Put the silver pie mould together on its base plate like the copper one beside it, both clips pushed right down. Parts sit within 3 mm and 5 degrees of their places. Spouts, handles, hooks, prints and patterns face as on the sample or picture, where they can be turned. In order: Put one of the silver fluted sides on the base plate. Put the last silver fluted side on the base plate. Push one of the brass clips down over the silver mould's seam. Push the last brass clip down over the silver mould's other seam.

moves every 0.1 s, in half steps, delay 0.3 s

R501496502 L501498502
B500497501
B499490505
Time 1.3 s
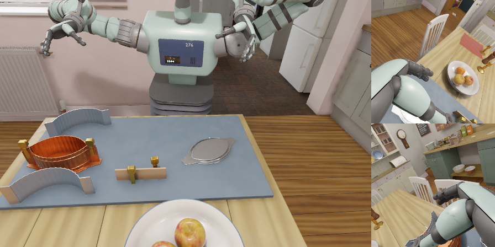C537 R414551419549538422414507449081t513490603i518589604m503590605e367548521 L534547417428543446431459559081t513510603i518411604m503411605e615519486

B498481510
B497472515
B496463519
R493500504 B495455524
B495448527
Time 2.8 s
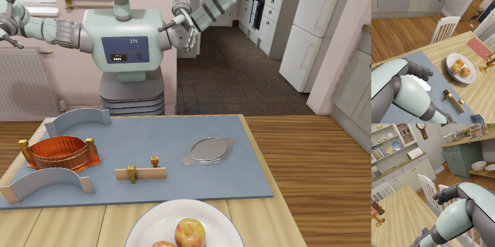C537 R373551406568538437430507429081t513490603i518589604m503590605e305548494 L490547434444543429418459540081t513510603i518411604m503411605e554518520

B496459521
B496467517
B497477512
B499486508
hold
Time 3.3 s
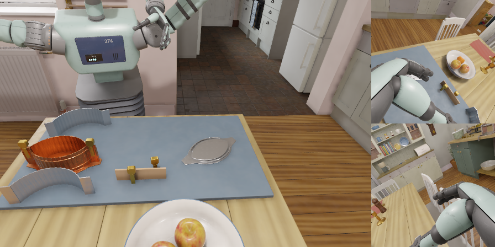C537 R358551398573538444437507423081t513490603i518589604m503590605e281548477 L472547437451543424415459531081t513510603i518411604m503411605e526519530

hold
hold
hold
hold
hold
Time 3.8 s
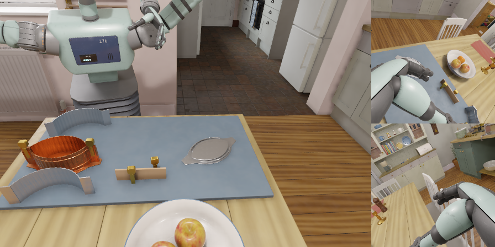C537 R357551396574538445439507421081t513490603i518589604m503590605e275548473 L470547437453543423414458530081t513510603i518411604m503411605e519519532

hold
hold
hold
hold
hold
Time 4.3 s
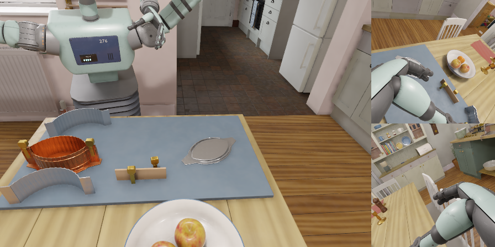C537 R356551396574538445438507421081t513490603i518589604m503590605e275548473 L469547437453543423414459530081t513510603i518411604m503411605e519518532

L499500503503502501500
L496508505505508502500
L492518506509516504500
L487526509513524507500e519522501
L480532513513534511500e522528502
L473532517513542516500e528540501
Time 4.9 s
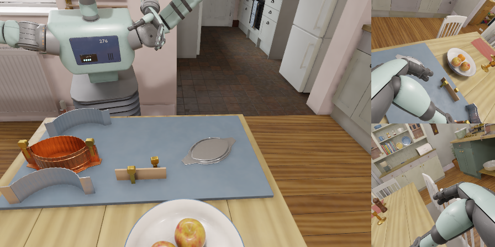C537 R356551396574538445438507421081t513490603i518589604m503590605e275548473 L468549438449544426416457532081t513510603i518411604m503411605e521520531

L465530519510550522500e533548498
L457522521502556529500e536558495
L453508523492558536500e535568493
L454492520481556544500e536576490
L462476514468548551500e533584485
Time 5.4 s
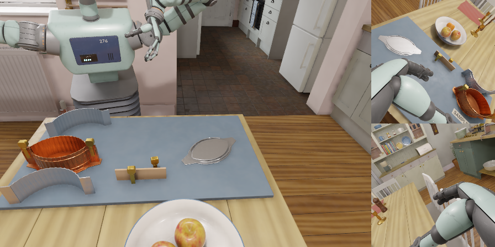C537 R357551396574538445439507421081t513490603i518589604m503590605e275548473 L461557442423543453436443552081t513510603i518411604m503411605e527529532

L477464503458534557500e530596480
L494462489455516560500e525606475
L512470471457496559500e516606466
L528486451469478557500e510606463
L535508434492466552500
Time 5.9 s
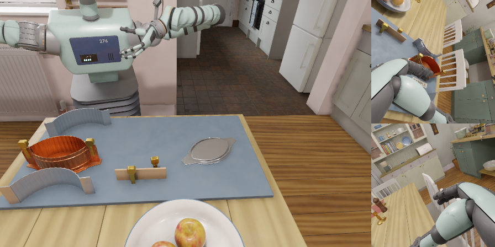C537 R357551396574538445439507421081t513490603i518589604m503590605e275548473 L449553446400498491494446584081t513510603i518411604m503410605e536550528

L534534419519464549500e492594447
L524550413545472551500e486578440
L508566412566484556500e479562432
L490574417583494562500e477546424
L469578426592502566500e475530418
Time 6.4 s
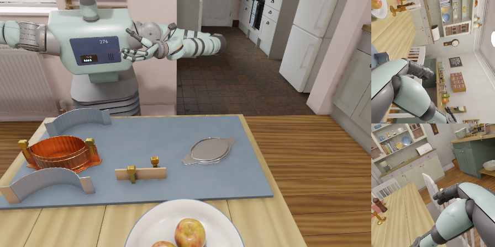C537 R357551396574538445438507422081t513490603i518589604m503590605e275548473 L457551430419447476498460592081t513510603i518411604m503410605e538578517

L449580439598508565500e471516416
L430578458603512561500e468504415
L415576482602514552500e466496416
L405570505600516542500e465488417
L402562525596518531500e462482420
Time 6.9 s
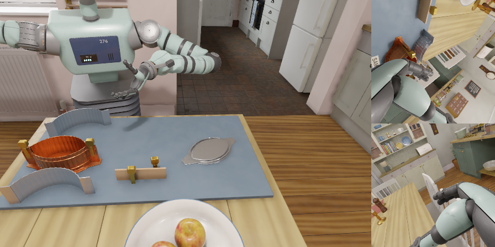C537 R357551396574538445438507422081t513490603i518589604m503590605e275548473 L451575405455453424539413530081t513510603i518411604m503410605e529592492

L404552542593520521500e459478427
L409538555589520514500e457476432
L421526565581520507500
L434518567572518500500
L446510565564516497500
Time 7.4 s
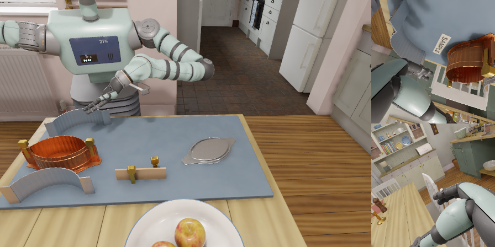C537 R357551396574538445438507422081t513490603i518589604m503590605e275548473 L427594408450510414563436456081t513510603i518411604m503410605e520589475

L458504561556516495500
L466500555548514492500
L474496545539510493500
L483494536528508494500
L488494529520508496500
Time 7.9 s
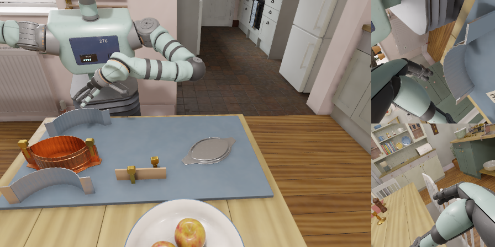C537 R356551396574538445438507422081t513490603i518589604m503590605e275548474 L409602427438557447552480417081t513510603i518411604m503410605e510583461

L494496519512504498500
L498496510506502499500
hold
hold
hold
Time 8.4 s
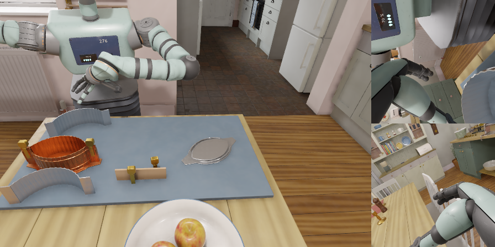C537 R356551396574538445438507421081t513490603i518589604m503590605e275548474 L404602436438571468545499411081t513510603i518411604m503410605e505580457

L501498502
hold
L502496504
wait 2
L504520503t500499500i500501500m500501500
L504542503t500495501i500505501m500505500
L497544499t500496501i500505501
L492538498t500492501i500507501m500505500
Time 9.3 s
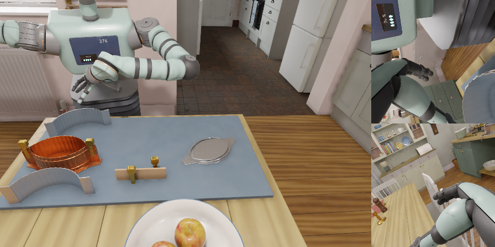C537 R356551396574538445438507421081t513490603i518589604m503590605e275548474 L404602436438572469545500410081t513510603i518411604m503410605e505580456

L489538497i500506500m500505500
L489538497t500494500i500505500m500505500e488518499
L493528499t500496500i500504500m500505500e493512499
L497516499t500496500i500505500m500505500e496510500
L500506500t500495500i500505500m500505500e496506500
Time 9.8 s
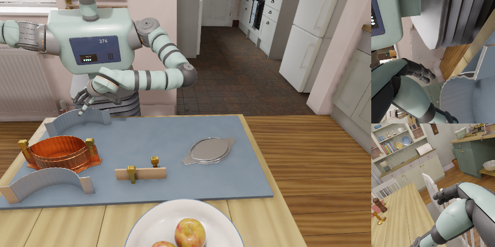C537 R356551396574538445438507421081t513490603i518589604m503590605e275548474 L402615435438572469544500410071t513502605i518420605m504417605e503588458

Li500504500m500505500e498502501
Lt500496500i500505500m500505500
Lt500496500i500505500m500505500
Lt500496500i500505500m500505500
Lt500496500i500505500m500505500
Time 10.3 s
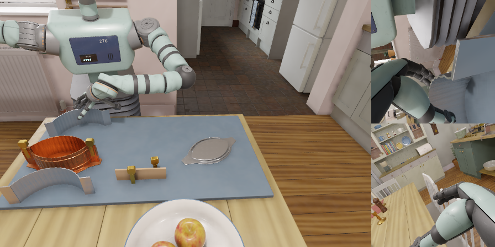C537 R356551396574538445438507421081t513490603i518589604m503590605e275548474 L401619435438572469545500410058t513496605i518426605m504425605e502590458

Lt500496500i500505500m500505500
Lt500496500i500505500m500505500
Lt500496500i500505500m500505500
Lt500496500i500505500m500505500
Lt500496500i500505500m500505500
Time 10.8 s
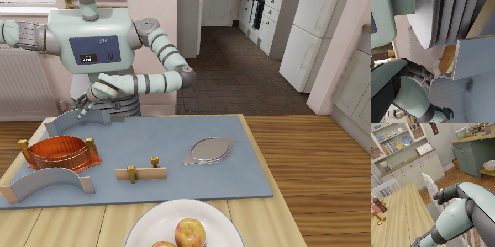C537 R356551396574538445438507421081t513490603i518589604m503590605e275548474 L401619435438572469545500410045t513490605i518434605m504432605e502590458

Lt500496500i500505500m500505500
Lt500496500i500505500m500505500
Lt500495500i500505500m500505500
Lt500495500i500505500m500505500
Lt500495500i500506500m500505500
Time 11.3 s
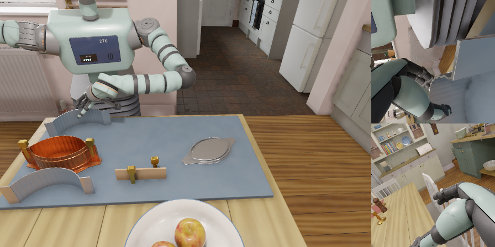C537 R356551396574538445438507421081t513490603i518589604m503590605e275548474 L401619435438572469545500410032t513485605i518441605m504440605e502590458

Lt500495500i500506500m500505500
Lt500495500i500506500m500505500
Lt500495500i500506500m500505500
Lt500495500i500506500m500505500
Lt499495500i500506500m500505500
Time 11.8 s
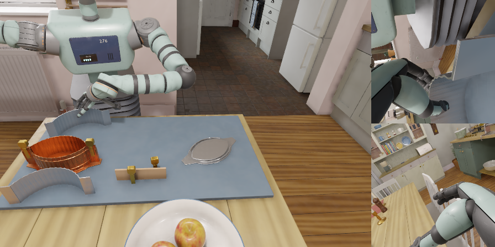C537 R356551396574538445438507421081t513490603i518589604m503590605e275548474 L401619435438572469545500410018t513478605i518450606m504447605e502590458

Lt499494500i500502500m500505500
Lt500494500i500500499m500505500
Lt500494500i500500499m500505500
Lt500497500m500502500
L501496502t500495498i500507498m500501499
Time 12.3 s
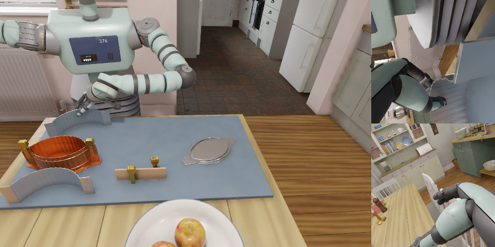C537 R356551396574538445438507421081t513490603i518589604m503590605e275548474 L401619435438572469545500410002t513470605i517457606m504455606e502590458

L501492502t501490496i499510496m500502498
L501488502t501487494i499511495m500503497
L502476504i499510496
L502464504t501486495m500502499
L499466503
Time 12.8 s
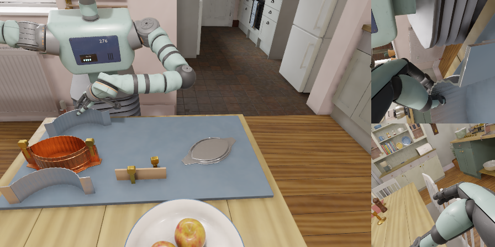C537 R356551396574538445439507421081t513490603i518589604m503590605e275548474 L401618435438572469545500411000t513469605i517459605m504457605e502590458

L499474503t501487496
L502484504
hold
hold
hold
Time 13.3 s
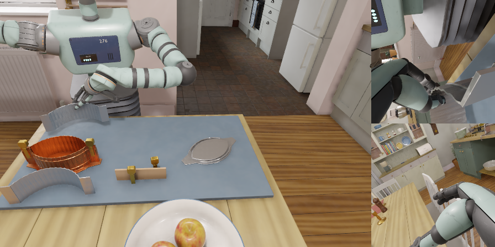C537 R356551396574538445438507421081t513490603i518589604m503590605e275548474 L401611435438572469545500411000t512469605i519460605m504457605e502586456

L503480501500498500500
L507462501500494500500
L523448497497484499500
L539442493498472501500
L548450488500464500500
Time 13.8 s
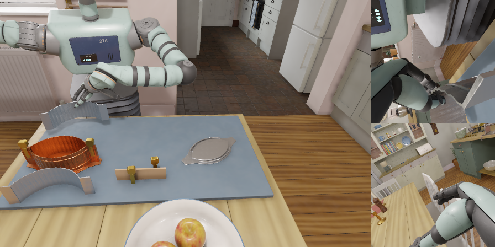C537 R356551396574538445439507421081t513490603i518589604m503590605e275548474 L402608435438572469546500411000t512469605i519460605m504457605e502584456

L550464487500462500500t502486495m500503499
L549472485500462500500
L549480485500464500500
L548484488498464501500
L548486488498462501500e537468539
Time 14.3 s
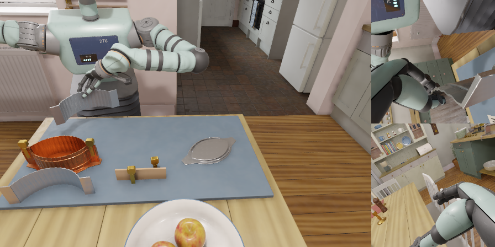C537 R357551396574538445439507421081t513490603i518589604m503590605e275548474 L413596431451572451570500429000t512469605i519460605m503457605e513575462

L549488485500462500500
L549490485500462500500
L549492485499462498500
L547494486499462498500
L547494486500462500500
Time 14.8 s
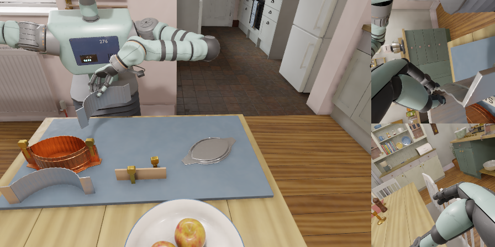C537 R356551396574538445439507421081t513490603i518589604m503590605e275549473 L427593426471572437591500458000t513469605i519460605m503457605e524566473

L549496485500462500500
L548498484500462500500
L548498484500462500500
L546498484500462500500
L546498484499462498500
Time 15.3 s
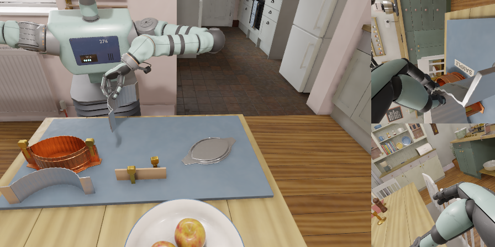C537 R357551396574538445439507421081t513490603i518589604m503590605e275548473 L441592421496572430600500494000t513469605i519460605m503457605e530561482

L548498484499462498500
L548500484500462500500
L546502484500462500500
L546502484499462498500
L548502484499462498500
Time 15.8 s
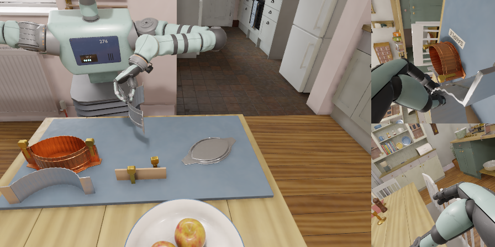C537 R357551396574538445439507421081t513490603i518589604m503590605e275548473 L456593416521572433596500530000t513469605i519460605m503457605e532561487

L547502482500462500500
L547504482500462500500
L547504482499462498500
L547504482499462498500
L549504481500462500500t503485495
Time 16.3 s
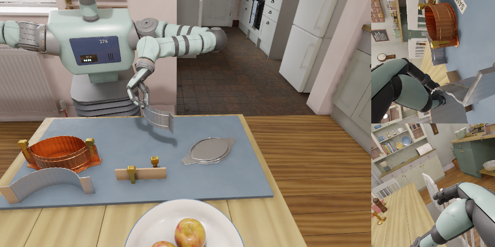C537 R357551396574538445438507421081t513490603i518589604m503590605e275548473 L470595411543572445579500562000t513469605i519460605m503457605e532562487

L549506481500462500500
L547506482499462498500
L550506483499462498500
L549506481500462500500
L549506481500462500500
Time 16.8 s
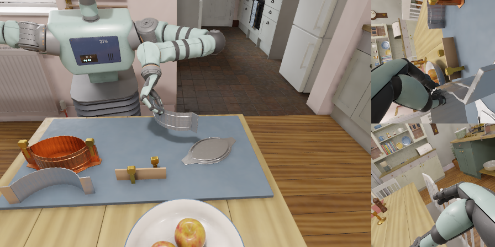C537 R357551396574538445438507421081t513490603i518589604m503590605e275548473 L484597405560572464551500586000t513469605i519460605m503457605e530563484

L549508481502462499500
L549510481502462499500
L549510481499464498500
L549510481499464498500
L549510481500462500500
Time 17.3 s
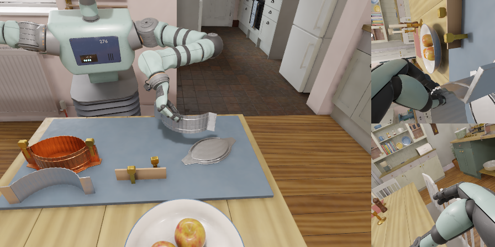C537 R357551396574538445438507422081t513490603i518589604m503590605e275548473 L498600400569572489517500599000t513469605i519460605m503457605e528565479

L550512480500462500500
L551512482500462500500
L551512482500462500500
L550514480500464500500
L550518480500464500500e469506467
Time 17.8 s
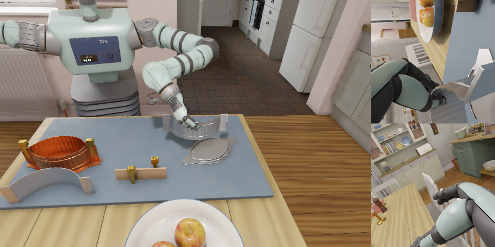C537 R357551396574538445438507422081t513490603i518589604m503590605e275548473 L512604395569571514480500598000t513469605i519460605m503458605e523568472

L551520482500464500500
L550520483499464498500
L545524483500466500500
L530522488500478500500
L514516497500490500500
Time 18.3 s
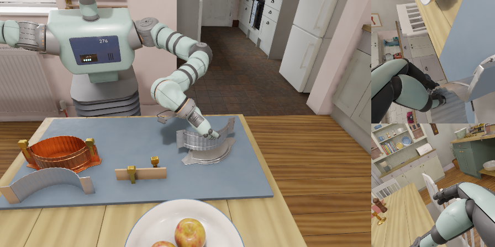C537 R357551396574538445438507422081t513490603i518589604m503590605e275548474 L527609390559571537447500585000t513469605i519460605m503458605e516570464

L505506502
hold
hold
hold
hold
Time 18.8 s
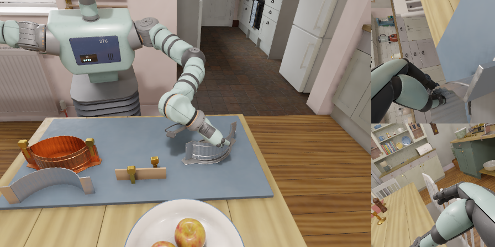C537 R357551396574538445438507421081t513490603i518589604m503590605e275548474 L532614388553571546435500576000t513469605i519460605m503458605e509573459

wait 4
L499500503504502503500
L499506503507504505500
L499510503
L500510504
L500508504
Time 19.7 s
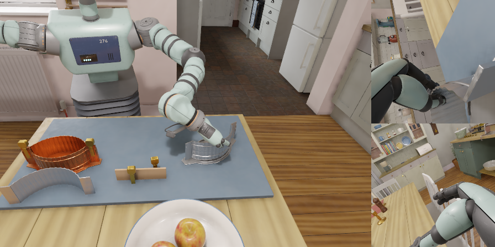C537 R357551396574538445438507421081t513490603i518589604m503590605e275548474 L532614388553571546435499576000t513469605i519460605m503458605e509573458

L499506503
hold
hold
L502498504t501488496i498507497
Lt500496499i499502499m500501500
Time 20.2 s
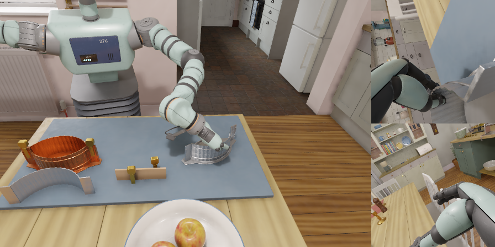C537 R357551396574538445438507421081t513490603i518589604m503590605e275548474 L532618388552571547436496577000t513469605i519460605m503458605e509575458

Lt500501500i500499500m500499500
Lt501501500i501498501m500498500
L499496503t501501500i501497501m500497500
Lt501501499i500496501m500497500
L500492504t500505499i500492500m500494500
L500484504t500511499i500486499m500489500
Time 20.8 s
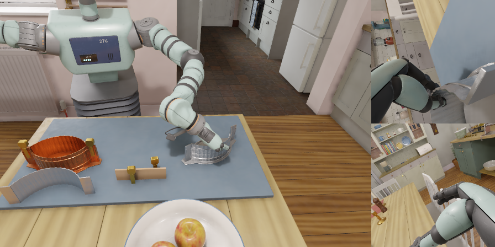C537 R356551396574538445438507421081t513490603i518589604m503590605e275548474 L532618388552571547436496577001t512472605i518460605m503457605e509575458

L499468503t500514500i499479500m500485501
L495454503499500503500t500512500i499481499m500485500
L471452497495504512500t500506500i499489500m500490500
L442456490490508524500t500501500i500496500
L427468487489510531500
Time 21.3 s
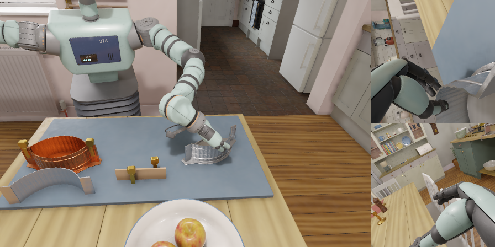C537 R357551396574538445438507421081t513490603i518589604m503590605e275548474 L532614388552571547436496577022t513481604i518447605m503446605e509573458

L420480486488510533500e494486494
L417486485488510533500
L419488484487510534500
L419490484488512536500
L419492484488512536500
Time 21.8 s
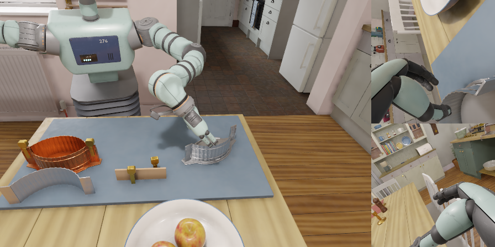C537 R356551396574538445438507421081t513490603i518589604m503590605e275548474 L516606384539585537444490582038t513486604i518435605m503436605e510569458

L419492484487512534500
L419494484487512534500
L419494484487510534500
L419496484487510534500
L420496486487512534500
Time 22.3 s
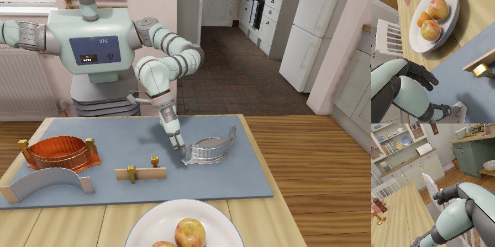C537 R356551396574538445438507421081t513490603i518589604m503590605e275548474 L492604378512597523458484589038t513486605i518436605m503436605e508569457

L420498486488512536500
L422498485488512536500
L421500483487510534500
L419500484487510534500
L419500484487512534500
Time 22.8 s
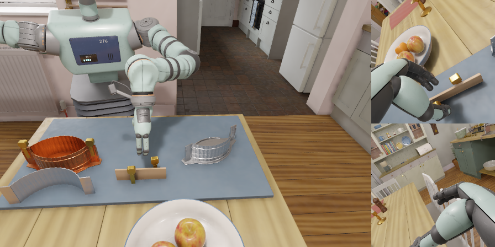C537 R356551396574538445438507421081t513490603i518589604m503590605e275548474 L468604373482598512473484595038t513486605i518436605m503436605e504575455

L419500484487512534500
L419504484488510536500
L420506482487510534500
L421508483487512534500
L424508486487510532500
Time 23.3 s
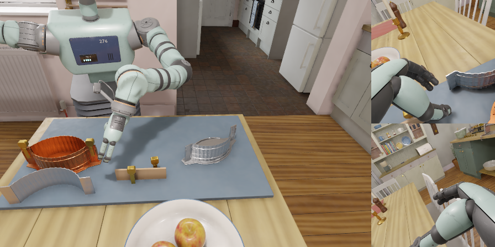C537 R356551396574538445438507421081t513490603i518589604m503590605e275548474 L444604367452588504489489599038t513486605i518436605m503436605e497583452

L437508488489508526500
L459508495493504517500
L481506499496502509500
L494502501
hold
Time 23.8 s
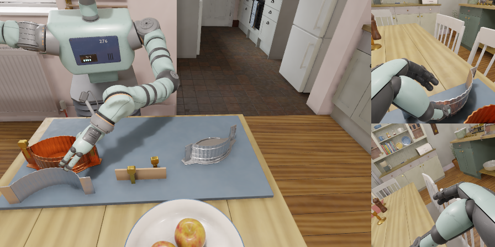C537 R356551396574538445438507422081t513490603i518589604m503590605e275548474 L421607362428569501501499600038t513486605i518436605m503436605e483593451

hold
hold
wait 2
L504494503
hold
L502496504
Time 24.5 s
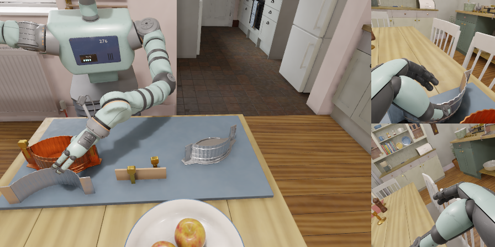C537 R356551396574538445438507421081t513490603i518589604m503590605e275548474 L420608361426567501501500600038t513486605i518436605m503436605e482594451

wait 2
L496514505t500496500i500503500m500503500
L488532504501500502500t500494500i500505500m500505500
L486540503i500505500
L488538502t500495500i500505500m500505500
L490528503t500496500i500505500m500505500
